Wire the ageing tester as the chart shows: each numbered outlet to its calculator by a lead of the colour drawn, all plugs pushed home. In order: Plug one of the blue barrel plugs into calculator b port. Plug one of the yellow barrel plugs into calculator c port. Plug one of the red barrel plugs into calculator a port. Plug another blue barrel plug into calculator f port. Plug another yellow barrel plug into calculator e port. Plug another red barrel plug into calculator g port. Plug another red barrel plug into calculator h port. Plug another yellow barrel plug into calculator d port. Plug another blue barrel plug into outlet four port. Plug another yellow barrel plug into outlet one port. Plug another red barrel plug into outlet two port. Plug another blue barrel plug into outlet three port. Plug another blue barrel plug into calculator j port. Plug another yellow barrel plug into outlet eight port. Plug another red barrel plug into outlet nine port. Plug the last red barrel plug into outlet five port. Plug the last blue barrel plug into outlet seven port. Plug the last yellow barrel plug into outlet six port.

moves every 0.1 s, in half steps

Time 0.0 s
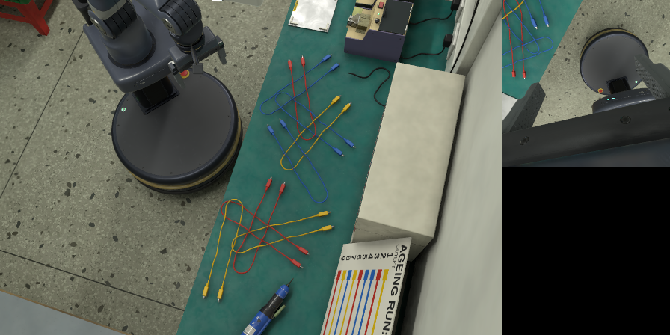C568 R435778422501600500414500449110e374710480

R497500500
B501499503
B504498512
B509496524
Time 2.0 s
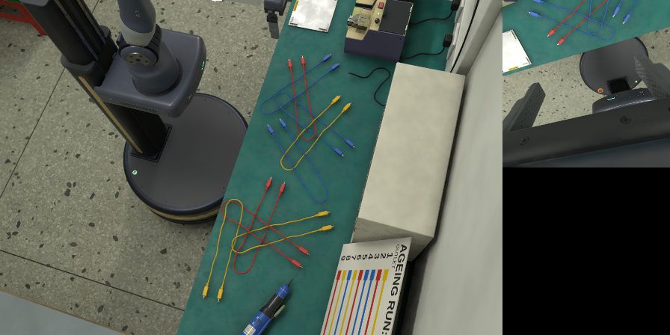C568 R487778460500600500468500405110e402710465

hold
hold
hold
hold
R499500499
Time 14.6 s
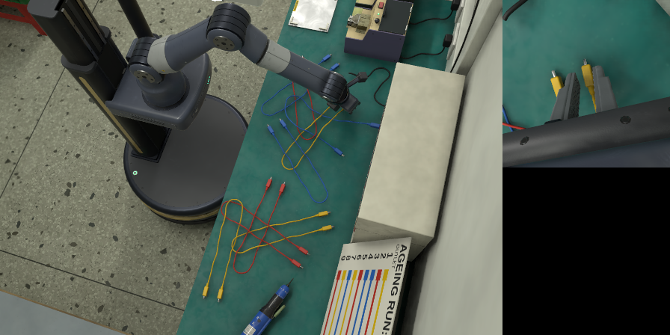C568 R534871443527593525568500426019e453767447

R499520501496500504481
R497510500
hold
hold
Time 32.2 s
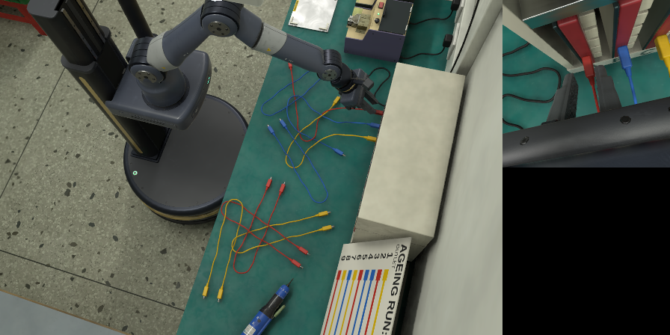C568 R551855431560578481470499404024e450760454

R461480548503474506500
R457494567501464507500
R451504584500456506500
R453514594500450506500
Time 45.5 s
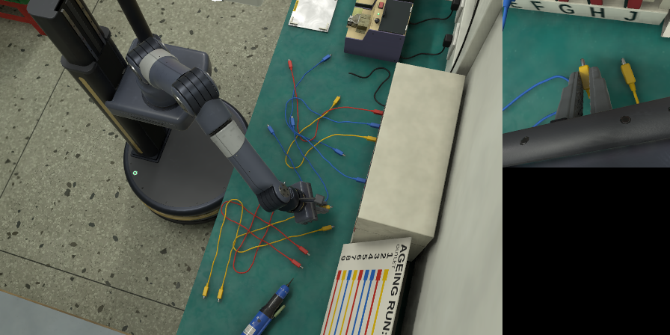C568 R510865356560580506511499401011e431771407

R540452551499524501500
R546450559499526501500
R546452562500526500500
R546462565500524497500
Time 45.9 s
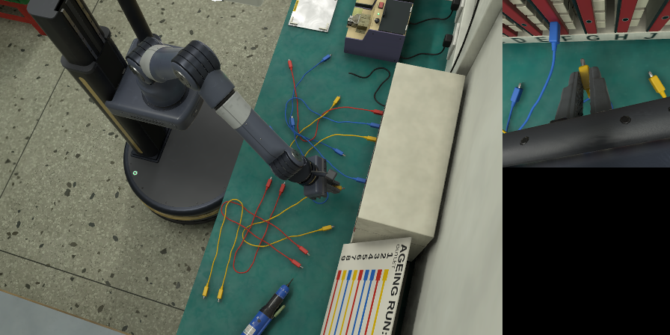C568 R520855368559580494492499400011e433761420

R544476566500524497500
R540494562500520497500
R537510556500518497500
R530524544500516497500
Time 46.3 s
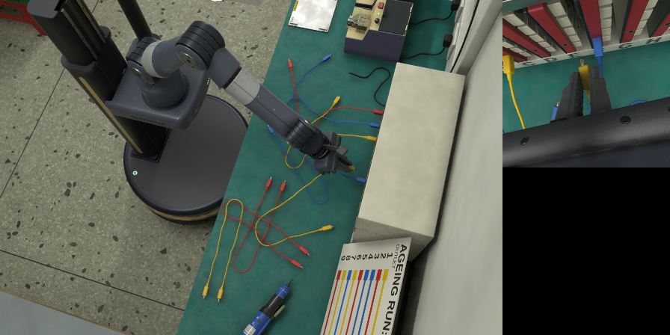C568 R528853380559579485477499403011e437758430

R524532532501514499500
R523526514501510499500
R523518503
R513508498500502500500
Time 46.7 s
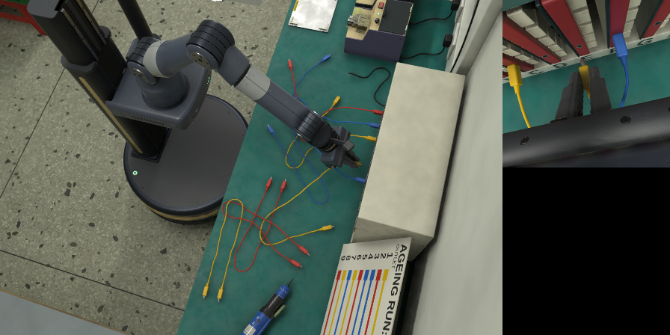C568 R535859386558579480469500405011e443762431

R504502499
hold
R497498500
hold
hold
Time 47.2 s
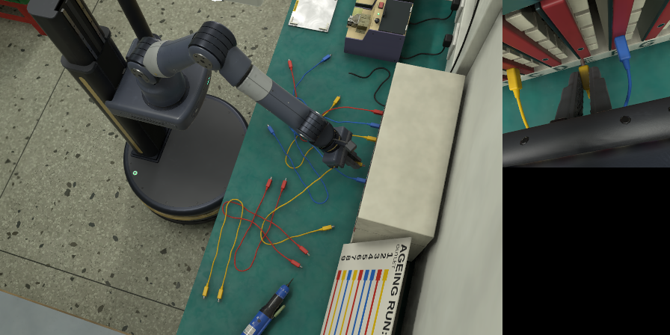C568 R535860386558579480468500405011e443762431

R504498496
R510498493
R513500493
R514498494
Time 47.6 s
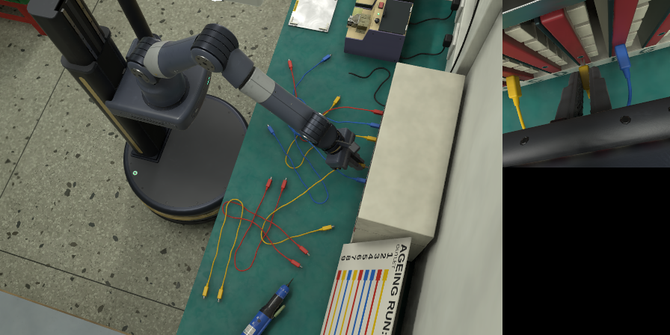C568 R538860384558579480468500405011e444764431

R514498497
R514498494
R516498493
R518498493
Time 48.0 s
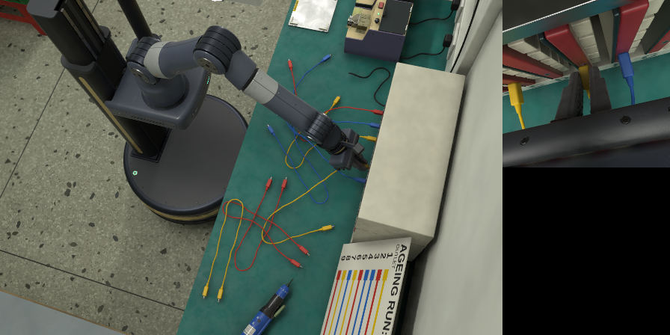C568 R540860384557580481468500405011e446766430

R516498493
hold
hold
hold
R503498497
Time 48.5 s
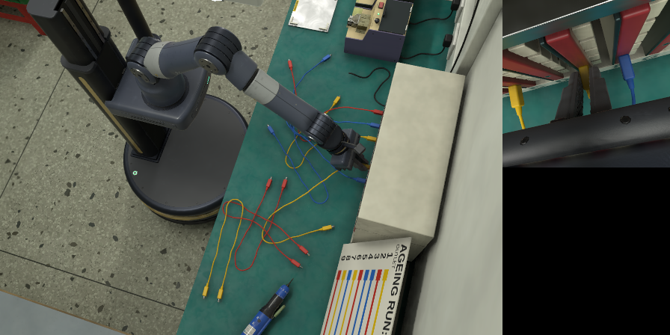C568 R540860384557580481468500405011e446767430

R497498500
R494498500
hold
hold
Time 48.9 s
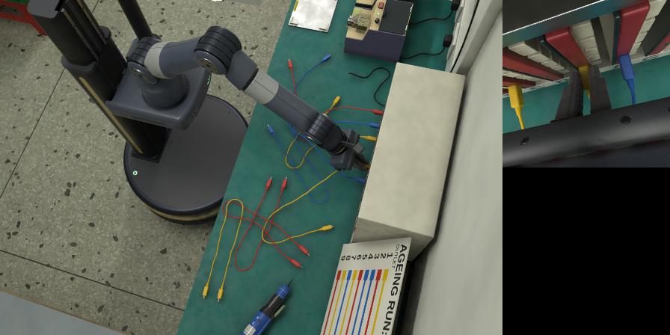C568 R540860384558579480468500405011e446766430

R497498500500500500514
R497498500500500500513
hold
hold
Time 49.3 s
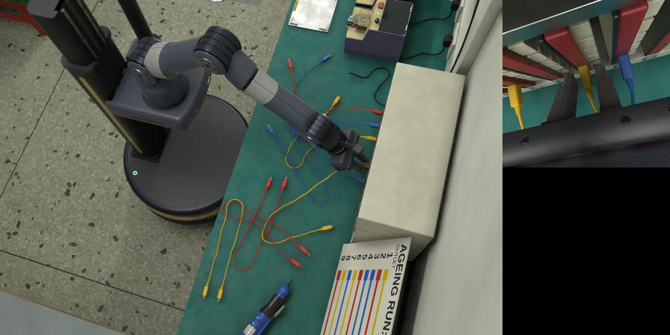C568 R540860383558579480468500405024e446766430

R497498500
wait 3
R482480502
R466464500500502500500
R457460489499504499500
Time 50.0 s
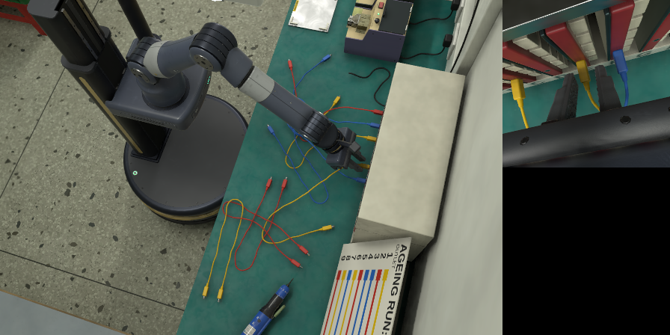C568 R537856383558579480468500405024e443762431

R455472475500506500500
R447484457500510500500
R439496440500514500500
R437504430500514500500
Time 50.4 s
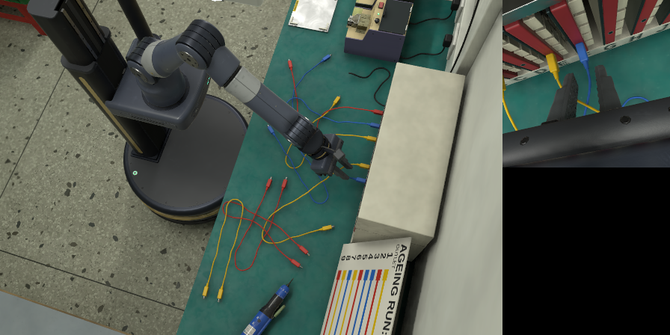C568 R525852374557579475461500408024e436757429

R440512427501514501500
R440516427501514501500
R439518425500514500500
R440518424499514501500
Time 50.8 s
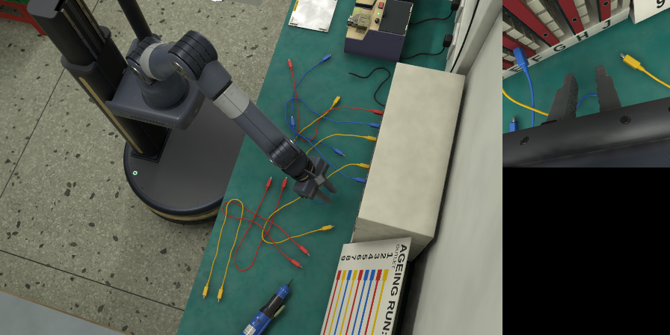C568 R514855360554579471452500412024e432759421

R442518425499514501500
R442516425499514499500
R440518427499514499500
R442518428500514500500
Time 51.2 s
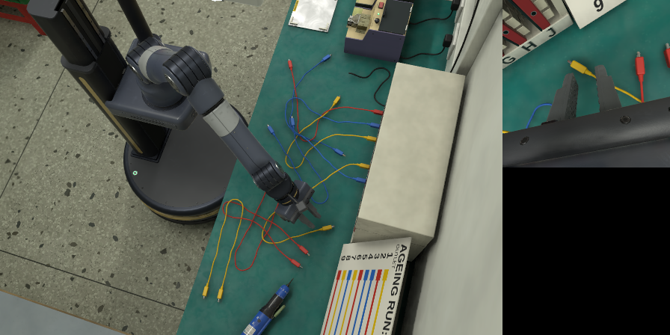C568 R499860341550579464442500418024e428762413

R444518431500514500500
R457518447499510499500
R473518468499506499500
R487510485
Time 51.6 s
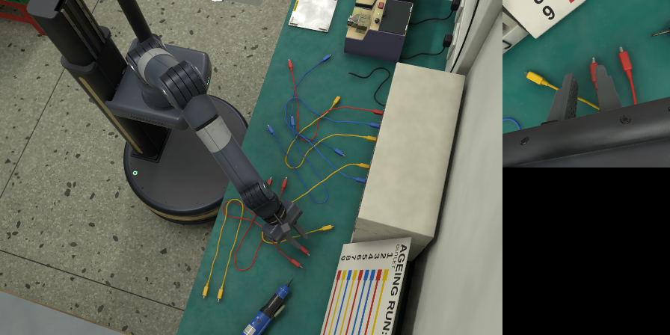C568 R490864329548579461436500423024e425766407

hold
hold
hold
hold
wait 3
